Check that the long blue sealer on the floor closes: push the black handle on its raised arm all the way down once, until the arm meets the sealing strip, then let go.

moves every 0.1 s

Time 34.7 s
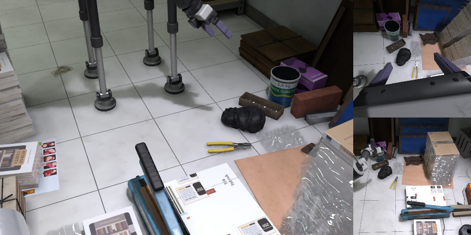C539 R545649544569572502538466414110e425570515

R500500500500500500460
R497502493501503500460
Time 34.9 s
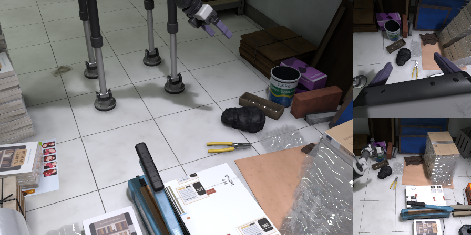C539 R545649544569572502538466414110e425570515

R491505483502508500460e491496505
R486508473503514500500e484497511
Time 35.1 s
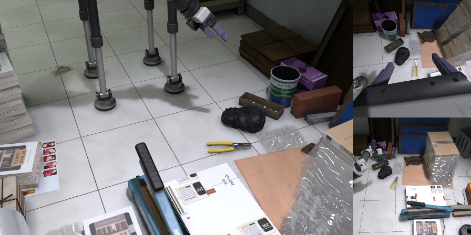C539 R542651539569572498532467411094e423569516

R482510467504517500460
R481511463504519499460
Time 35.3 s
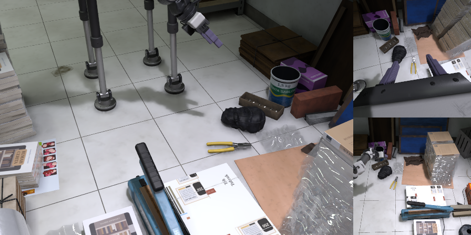C539 R538653532569572491520470407065e419569520

R480511462504519499460
R480511462504519500460
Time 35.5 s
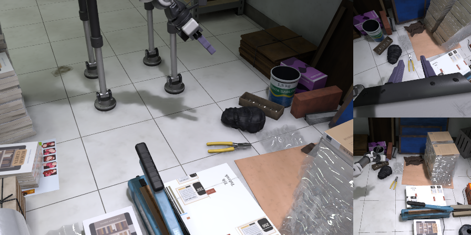C539 R534655524567572484507473404036e415570525

R480509462504518500460
R480508462504519500471
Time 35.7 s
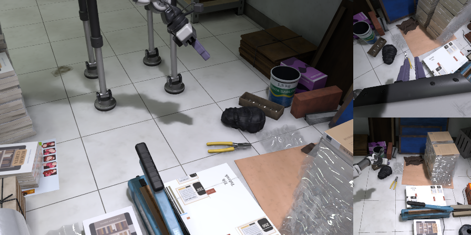C539 R530657516565573478494476403007e412571529

R479508462504519499500e489507522
R479508462504519499500e491508521
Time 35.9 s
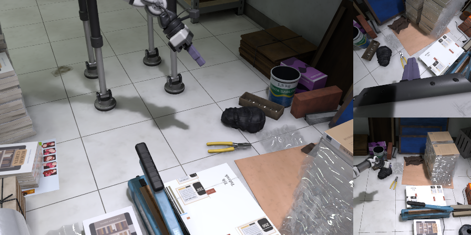C539 R526659508562573471481479404000e410572533

R479507461504519500500e494507517
R479506462504519500500e497507514
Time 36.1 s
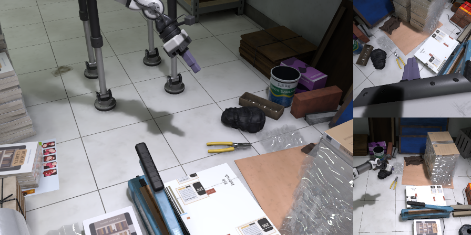C539 R521660500558574466468482407000e409573537

R478505462504519500500e498510516
R478505462504519500500e499511515
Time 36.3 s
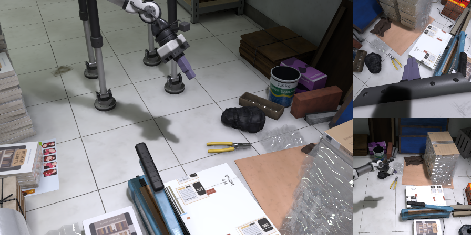C539 R517661492553575461455485412000e408575540

R479505462504518500500e501510511
R478506461504519500500e503509507
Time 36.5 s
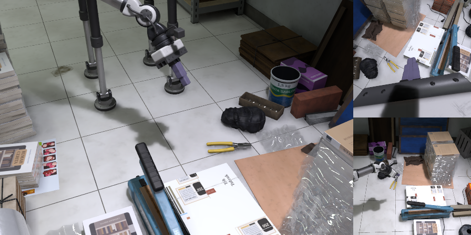C539 R512662484548576456444488418000e408577542

R479506462504519499500
R478506462504519499500
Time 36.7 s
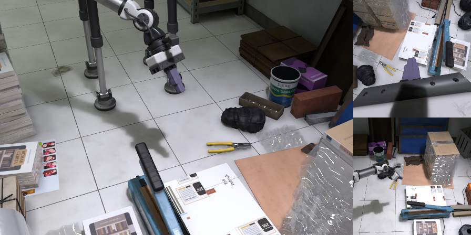C539 R507664477542577453433491426000e409579542

R478507462504519500500
R478508463504519500500
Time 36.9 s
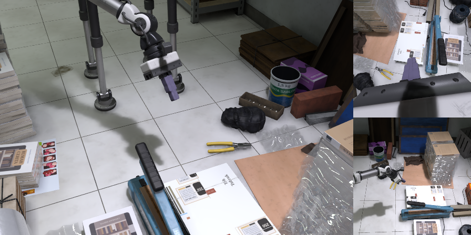C539 R503665469535579450424493436000e411580542

R479510464504519500500e513514500
R479512464503518500500e515516499
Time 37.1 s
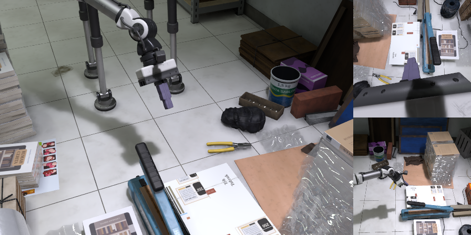C539 R498668461529581448416496446000e413583542

R479514464504518500500e518516496
R479516465504519500500e520515494
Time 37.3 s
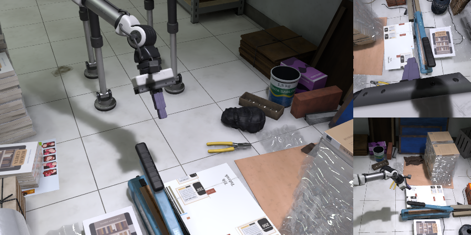C539 R494671454522582448410497457000e417586541

R480518466504519500500
R481521467503519500500
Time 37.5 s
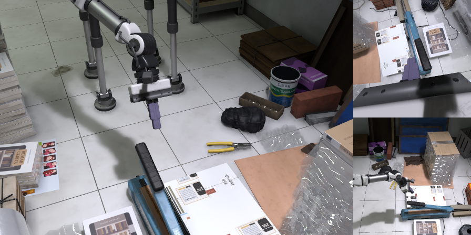C539 R490675447515584448405499470000e422589539

R481523469503519500500e524509484
R484522474503517500500
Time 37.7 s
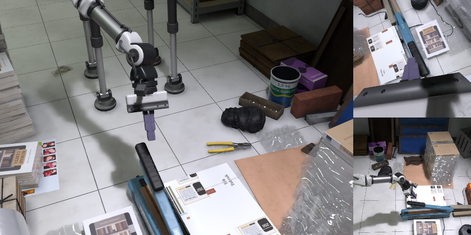C539 R486680442508585449401499483000e427591536

R487518478502514500500
R493512486502509499500
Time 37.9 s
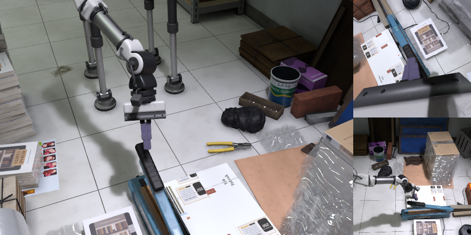C539 R483684438504586450400500492000e431592532

R497505494
R499501498500501500500
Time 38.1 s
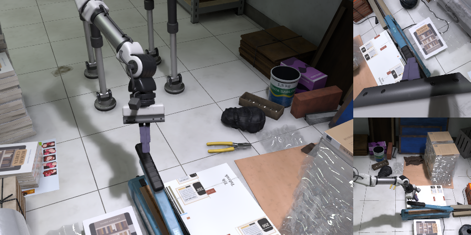C539 R483685437503587450400501494000e433592531

R500500500
hold
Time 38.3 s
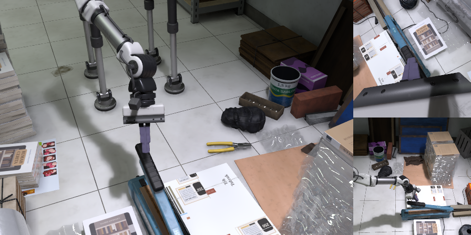C539 R483685437503587450400500494000e433593531

R500510505
R498525512
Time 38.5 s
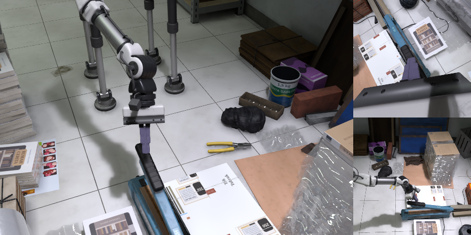C539 R483688438503587450400500494000e433593532

R497533515
R495531513
